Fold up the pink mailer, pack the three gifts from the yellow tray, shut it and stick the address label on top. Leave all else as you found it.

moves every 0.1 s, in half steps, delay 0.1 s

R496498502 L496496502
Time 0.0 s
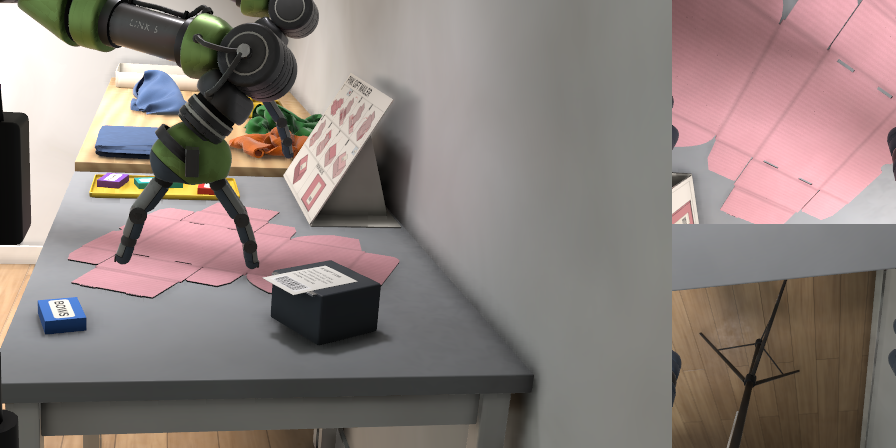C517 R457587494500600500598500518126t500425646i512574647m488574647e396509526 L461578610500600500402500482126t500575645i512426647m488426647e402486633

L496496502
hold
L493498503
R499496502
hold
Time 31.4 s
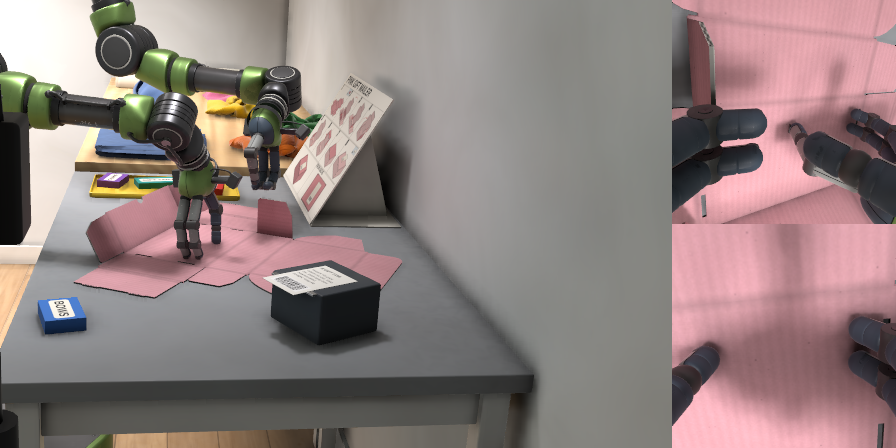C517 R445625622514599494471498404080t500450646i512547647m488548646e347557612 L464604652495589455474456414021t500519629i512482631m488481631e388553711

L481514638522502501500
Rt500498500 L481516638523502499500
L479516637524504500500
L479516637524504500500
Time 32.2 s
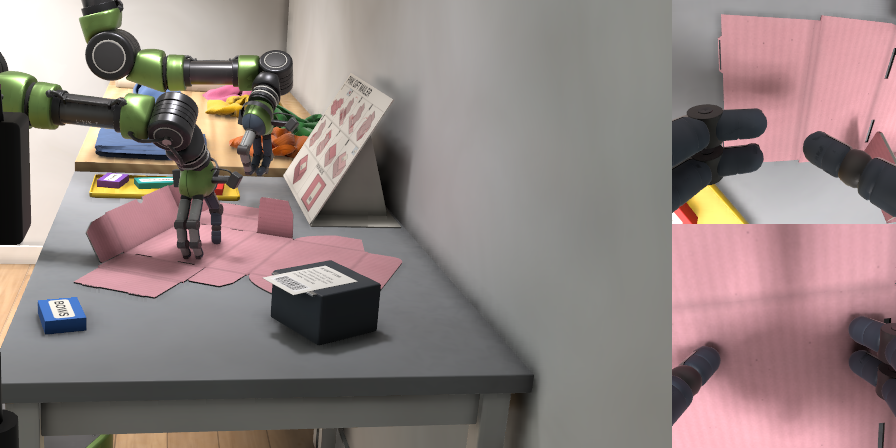C517 R445625622513599493471497404080t500451645i512547647m488548647e347557612 L458613697494597478472477407021t500519629i512482631m488481631e381556720

L501600537
L501566516
Rt500497501
hold
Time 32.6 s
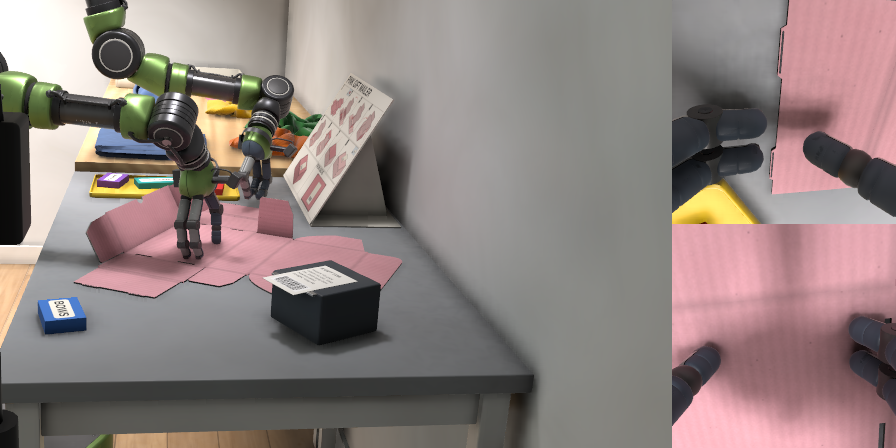C517 R445625622513599493471498404080t500451645i512547647m488549646e347557612 L458626702493598480471478407021t500519629i512482631m488481631e383556721

Rm500500501
hold
L502504497
L506520492
L506532485
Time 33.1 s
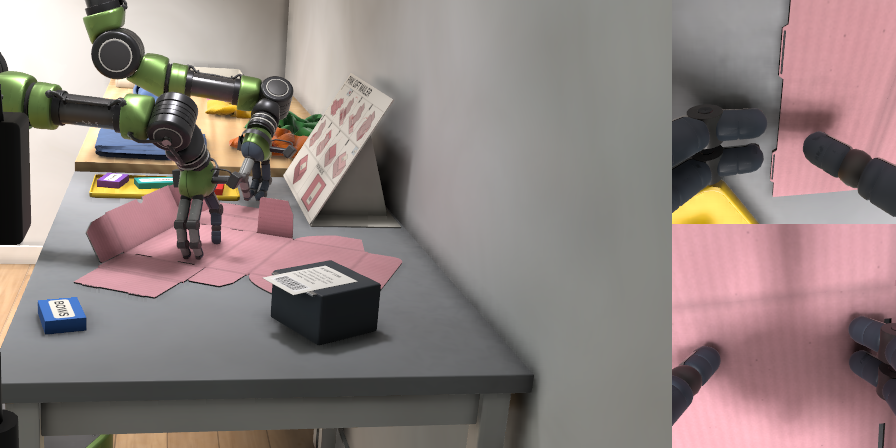C517 R445625622514599494471498404080t500451645i512547647m488548646e347557612 L458626702494598480471479407021t500519629i512482631m488481631e383556721

Rm500500502 L503530478
L498516474
L496506475
L492504480
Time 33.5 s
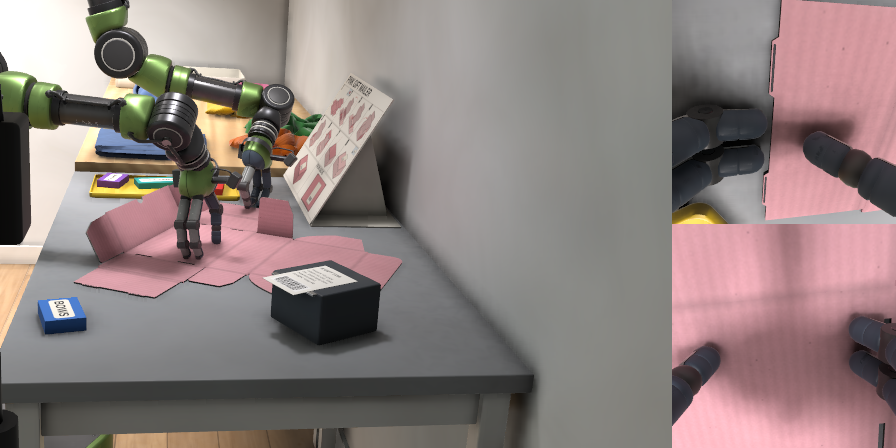C517 R445625622514599493471498404080t500451645i512547647m488548647e347557612 L458630699494598480471479407020t500519629i512483630m488482630e384555720

Rt500497501 L495502487500500500500
L495498489
Rm500499501 L497488490m500503500
Rt500496501 L497478490i500504499
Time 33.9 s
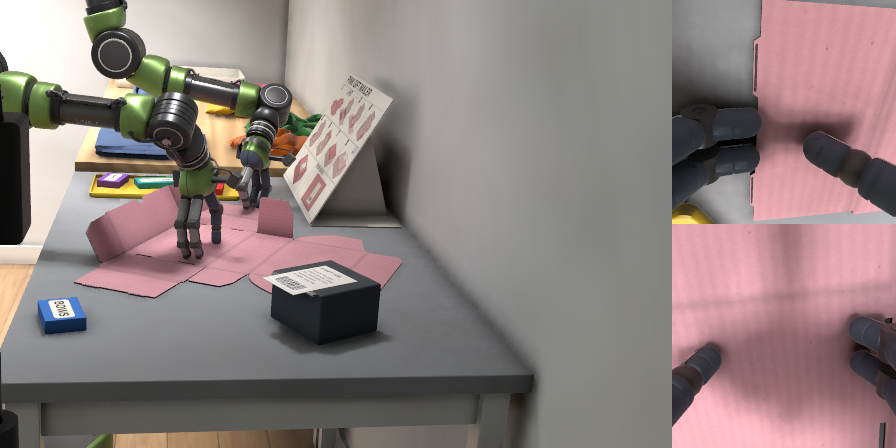C517 R445625622514599493471498404079t500452645i512547647m488549647e347557612 L458629698494598480471480406024t500519629i512479631m488479631e383556720

L496466488m500505499
L494460484i500506498m500506498
Rt500496501m500498501 L492456477i500507498m500507498
L491456471i500508497m500508497
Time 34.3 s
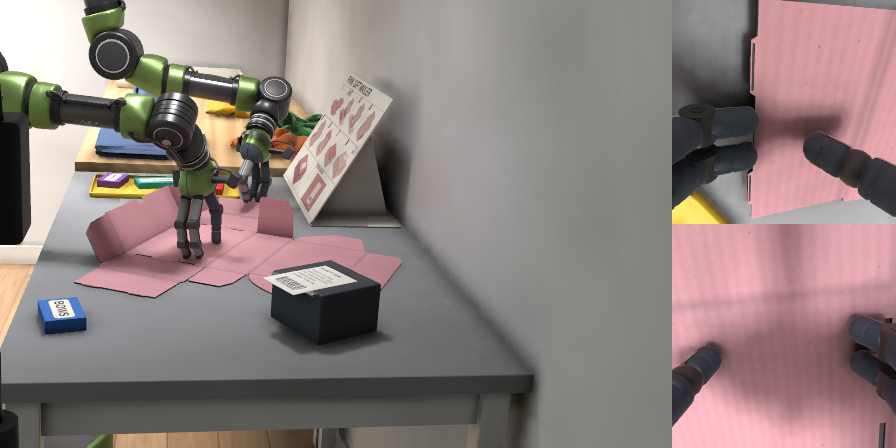C517 R445625622514599494471498404079t500452646i512547647m488549647e347557612 L457624697494598480471480406025t500519629i512478632m488478632e381556720

Rt500495501 L488458465498500496500m500509497
L486462458497498490500i500509496m500509496
L486470458494498488500i500509497m500509497
L489478470491498489500i500509497m500509498
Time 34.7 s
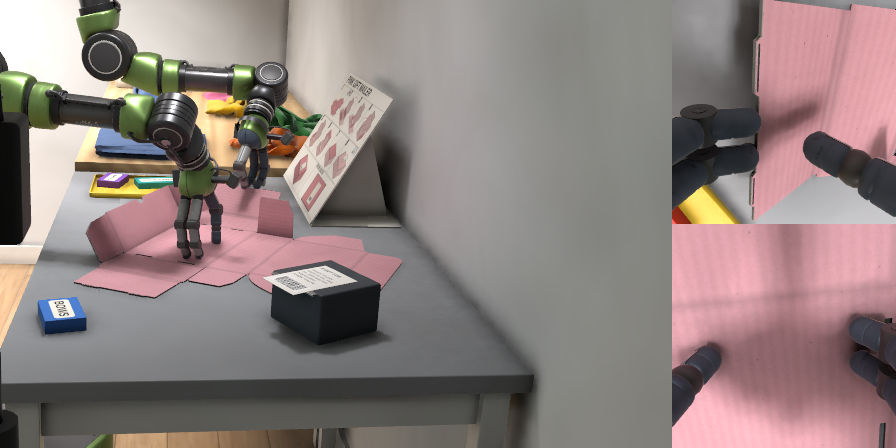C517 R445625622514599494471498404079t500451646i512547647m488549647e347557612 L456616693498598480471480406022t500519629i512481630m488481629e376557719

Rm500498501 L502490518485498494500i500506499
L513508561477498501500m500504501
Rt500496500 L520540575475500512500i500497502m500499502
Rt500497500 L517568556479504519500i500495502m500495502
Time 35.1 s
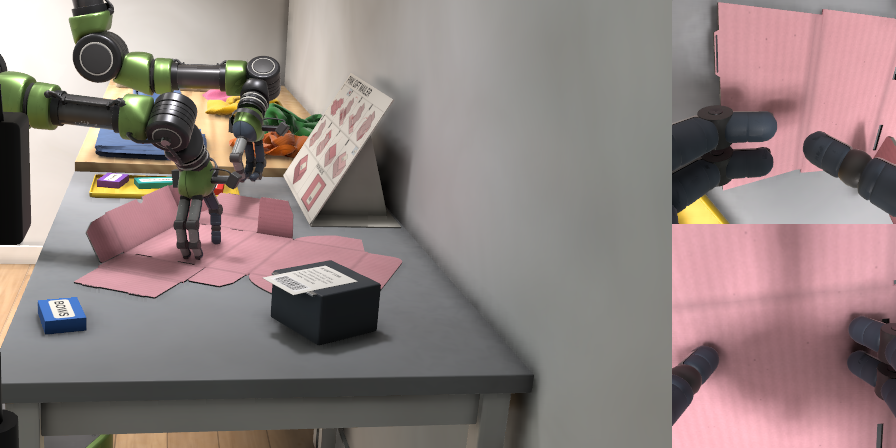C517 R444625621514599494471498404080t500449646i512547647m488547646e347557612 L456614695501596471471473408014t500519629i512488628m488488628e377557721

L508574523485506521500i500495502
Rt500498500 L499560494493506517500m500496501
Rm500500502 L490534469
L485512455499502504500i500499500
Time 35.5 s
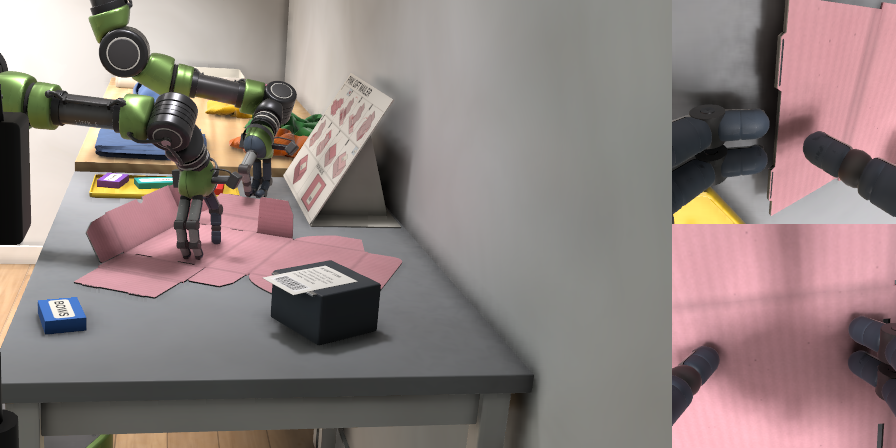C517 R445625621514599494471498404080t500450645i512547647m488548646e347557612 L457625699490592463472461412019t500519629i512483630m488483630e387554723

L486480454501498498500
L487450459501498496500
L487422456497496490500
L484408447492494487500
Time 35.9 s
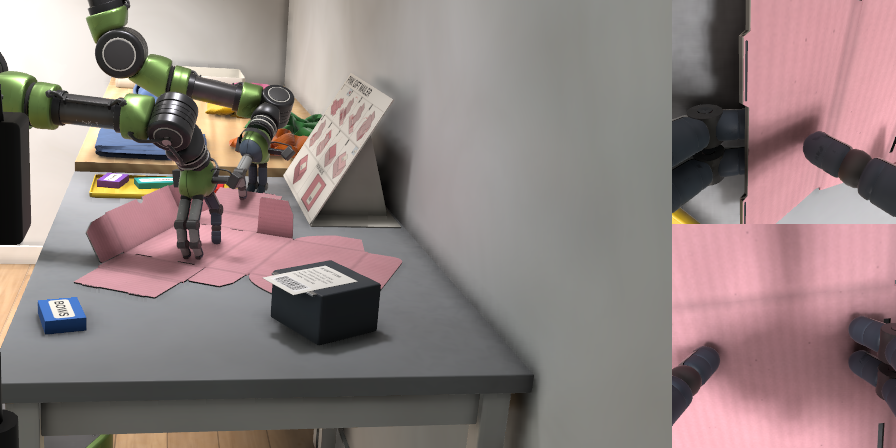C517 R445625622513599493471497404080t500451645i512547647m488548646e347557612 L455621693490592463473462412020t500519629i512482631m488482630e381556721

L478402431490492483500
Rt500497501 L472406414487490481500
L468418397486488478500
L465434387483488478500
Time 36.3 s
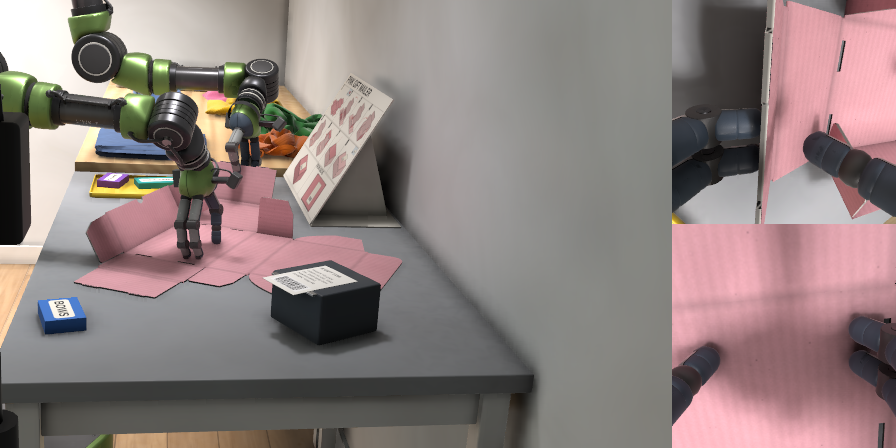C517 R445625622513599493471497404080t500451645i512547647m488548647e347557612 L452605681501591458473460412021t500519629i512482631m488482631e368559719

L464456381481488479500
L464474384477490484500
L469492395470492494500
L473504410465496505500
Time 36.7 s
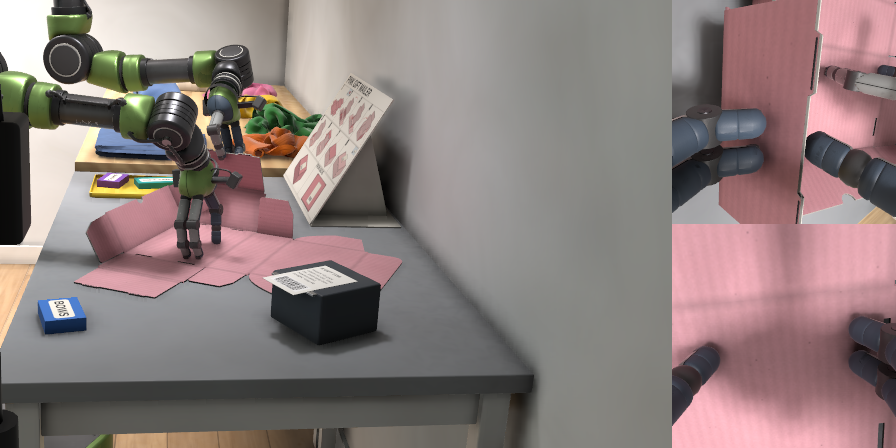C517 R445625622514599493471498404080t500451645i512547647m488548647e347557612 L446597662514585450473454415022t500520630i512482631m488482630e357560718

L478516423461498510500t500498499m500500502
L481524433462498512500m500499502
Rt500498501 L483528441465498512500t500494496i500502499m500500501
Rm500499501 L485528448469498510500t500495497i500503499m500502499
